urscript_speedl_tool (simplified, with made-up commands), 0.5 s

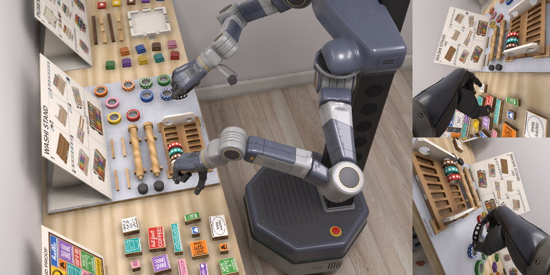R -110 1367 1338, -35 91 24, -76 -13 -64, 25, tips 15 18 124, 14 73 125, 6 44 71, -10 40 63, -21 39 57. L -76 1315 928, -19 94 -29, 83 0 -55, 34, tips 15 -13 124, 15 -80 126, 6 -44 74, -10 -40 66, -21 -39 60. Base. Camera 1476, -1 77 64, 100 2 0

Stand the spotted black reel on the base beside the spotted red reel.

right: speedl(in_tool([0.165, 0.167, -0.026, 0.17, 1.08, 0.69]), a=5)
right: rq_move(227)
right: set_thumb([0.000, 0.002, 0.000])
right: set_index([0.001, -0.002, 0.000])
right: set_middle([0.000, 0.000, -0.008])
right: set_ring([0.000, 0.000, -0.006])
right: set_little([0.000, 0.000, -0.004])
left: speedl(in_tool([0.000, 0.000, 0.000, 0.00, 0.00, 0.00]), a=5)
left: rq_move(165)
left: set_thumb([0.000, 0.000, 0.000])
left: set_index([0.000, 0.000, 0.000])
left: set_middle([0.000, 0.000, 0.000])
left: set_ring([0.000, 0.000, 0.000])
left: set_little([0.000, 0.000, 0.000])
set_base([0.000, 0.000, 0.000])
